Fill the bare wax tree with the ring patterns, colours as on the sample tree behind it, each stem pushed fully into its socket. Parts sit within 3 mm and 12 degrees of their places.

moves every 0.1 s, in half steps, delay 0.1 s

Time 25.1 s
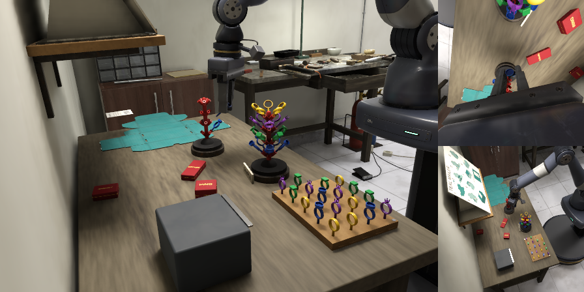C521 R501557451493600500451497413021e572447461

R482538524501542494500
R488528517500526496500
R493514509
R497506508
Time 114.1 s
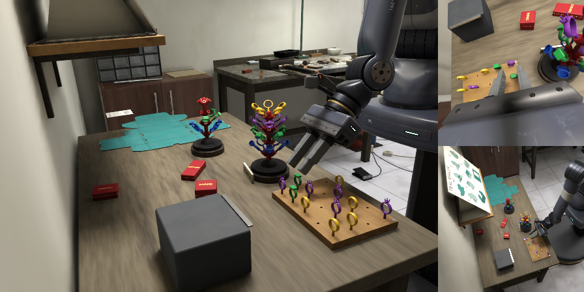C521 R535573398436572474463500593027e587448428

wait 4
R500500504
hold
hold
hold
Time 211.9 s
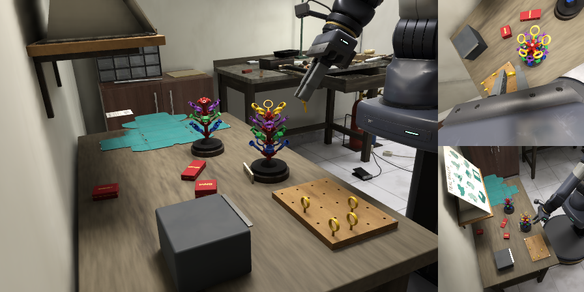C521 R537539412449585487499515599021e613429458

R421466587489536473500
R414478596491536473500
R416492596493536473500
R414504600495536473500
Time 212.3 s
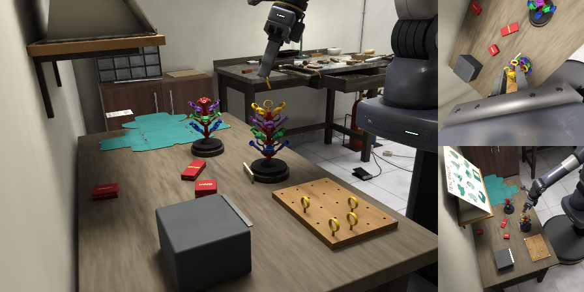C521 R520532430464593491529520594021e607430461

R414512602497534474500
R416518600498532476500
R418522598500530478500
R422528595502530480500
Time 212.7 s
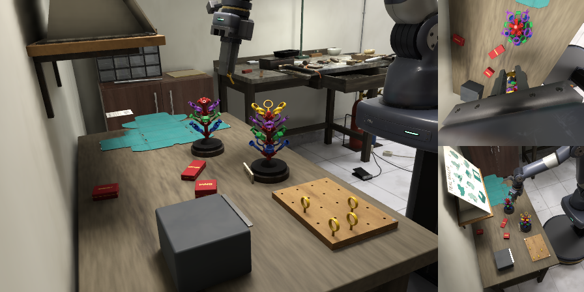C521 R501534452482598495555514582021e587437464

R426530593502530480500
R438528578502524484500
R452526562501518488500
R470524535503512492500
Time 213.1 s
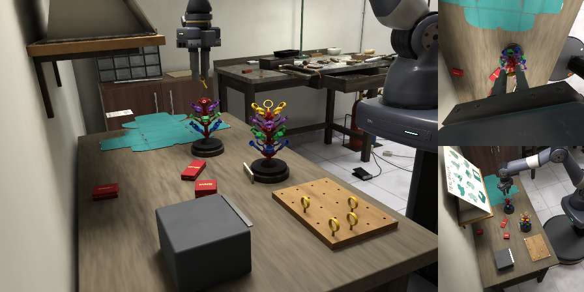C521 R485540471497600498572504569021e566451471

R486522519503508494500
R497514506
R502506500
hold
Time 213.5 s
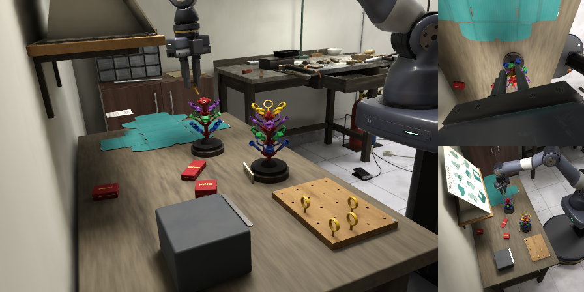C521 R481545476502600499577499564021e560458473

R502500498
hold
hold
hold
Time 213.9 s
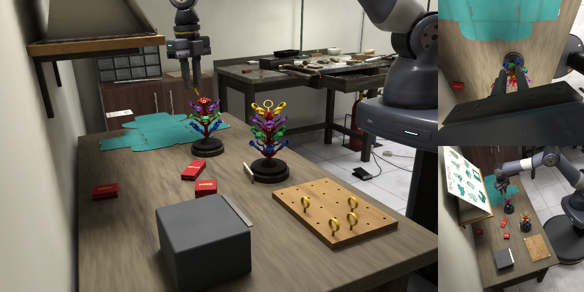C521 R481545476502600499577499564021e560458473

hold
R504498500
hold
R504498500
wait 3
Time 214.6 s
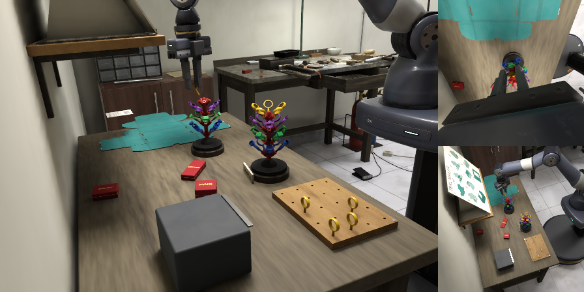C521 R481545476502600499577499564021e560458473

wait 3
R501502494
R501506490
R503506490
R507504493
R507504495
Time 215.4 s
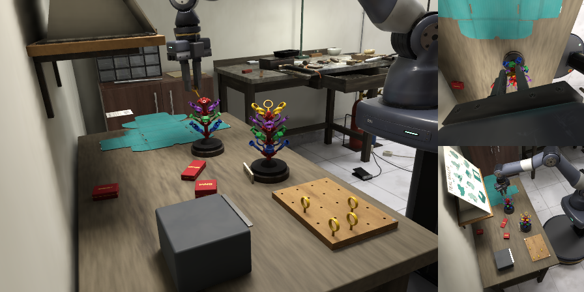C521 R481546474502600499577499564021e560458472

R504504496
R504504496
R506504497
hold
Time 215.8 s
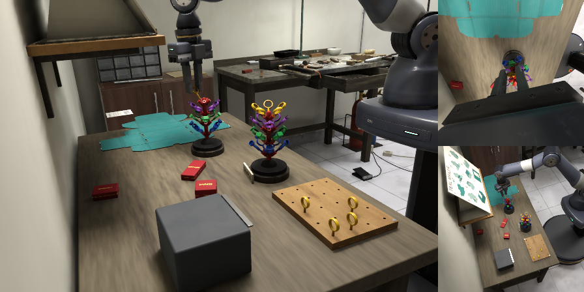C521 R482548473502600499577499564021e560458472

hold
hold
R502500498
R505504494
R507506495
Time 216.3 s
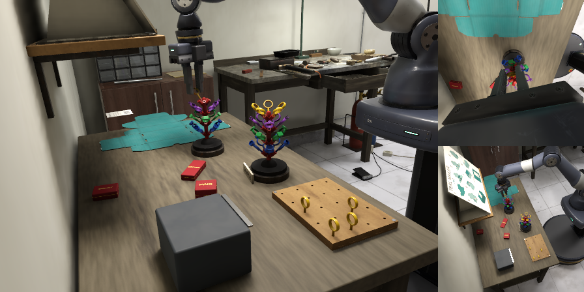C521 R482548473501600499577499564021e560458471

R507504495
R506504497
hold
hold
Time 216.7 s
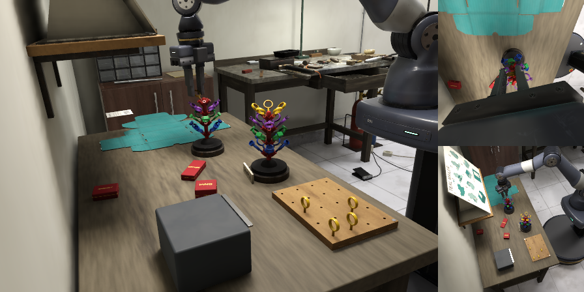C521 R483549472501600499577499564021e560457471

hold
R502500500500500500506
hold
R502498500
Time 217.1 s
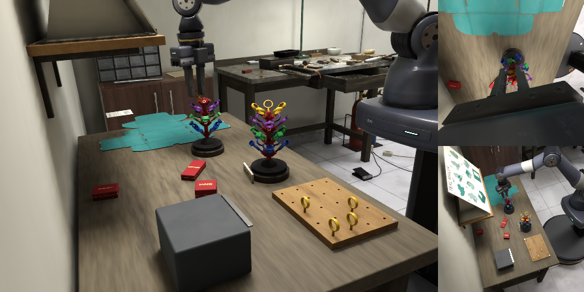C521 R483550472502600499577499564027e560457471

hold
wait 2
R497484506
R495468510
R497458506500498502500
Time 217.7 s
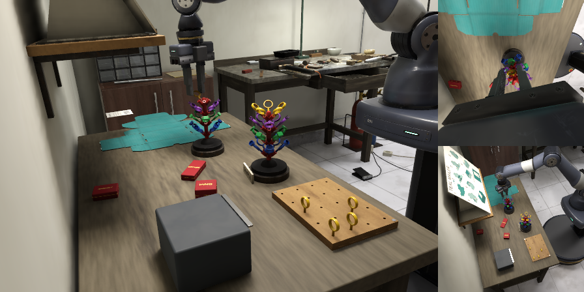C521 R483547472501600499577499564027e561457471

R502456496498494504500
R521460470497486508500
R542468442499476512500
R561470416498468518500
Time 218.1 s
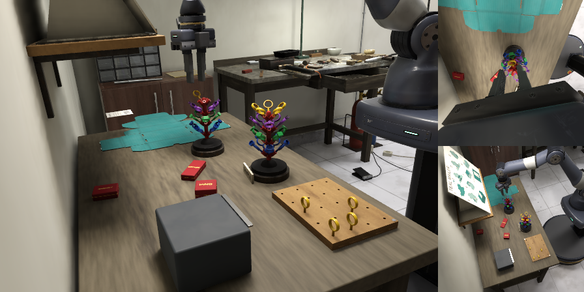C521 R485539468497600498572503570027e565453471

R570474400498464520500
R577478395498462522500
R577484395500460522500
R577490393502460524500
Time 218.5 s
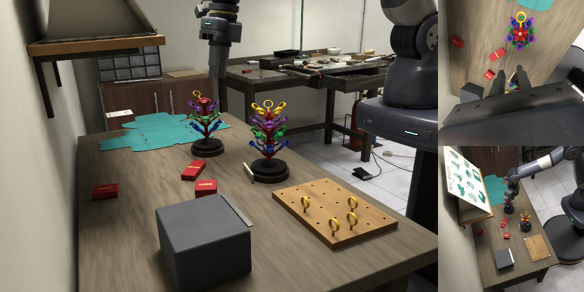C521 R500534447483598494548514586027e583440463

R575498395502462524500
R577504395504464524500
R577512397504464524500
R577522397504466524500
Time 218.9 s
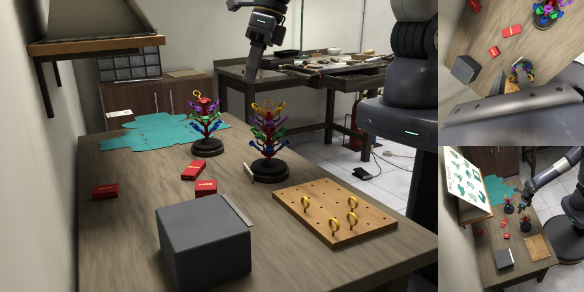C521 R517534424467594490519517597027e599433458

R574530401506468525500
R570538404506470525500
R565544412506472523500
R555546429504476520500
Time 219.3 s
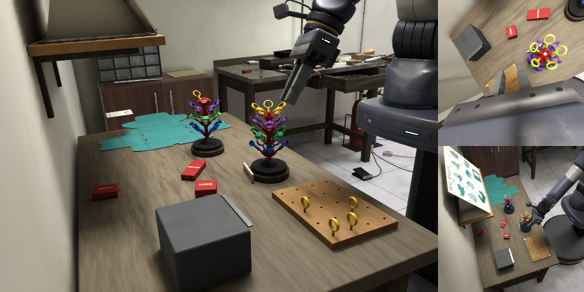C521 R533542402453587484492514599027e607431453

R546546440504480519500
R542546446504484517500
R539546448503486514500
R542554446502484516500
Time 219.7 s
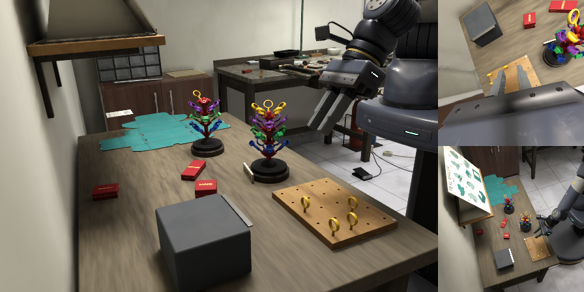C521 R544552389444580480476508597027e606435441

R544560444502484518500
R539564448502486516500
R532558459503488514500
R518548476501492510500
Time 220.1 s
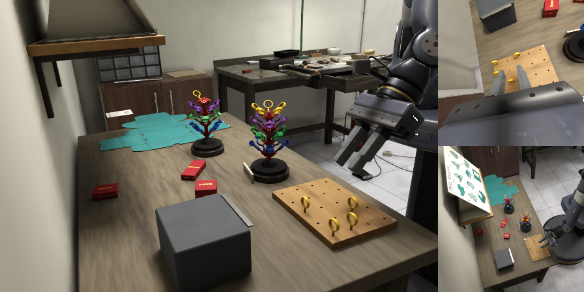C521 R553565378437574476465501594027e604443424

R509534491
R502522498
R500510500
R500504502500500500500
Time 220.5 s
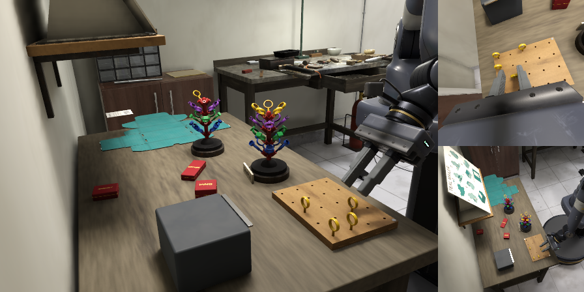C521 R554572375435572474463500593027e603450415

hold
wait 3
R500498504
R497498506
hold
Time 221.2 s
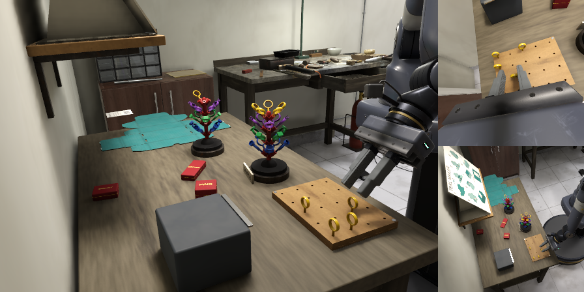C521 R555573375435572474463500593027e603450415

hold
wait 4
R500506502
R498512502
R498520500
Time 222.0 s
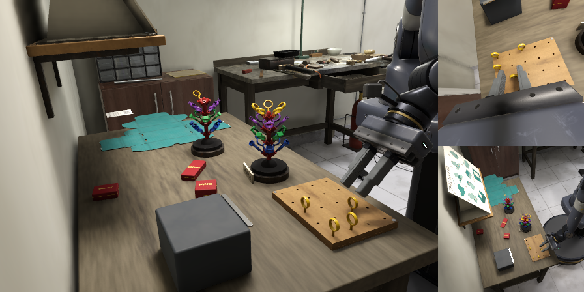C521 R554573376435572474463500593027e603450414

R500522502
R502522502
R500516502
R500510502
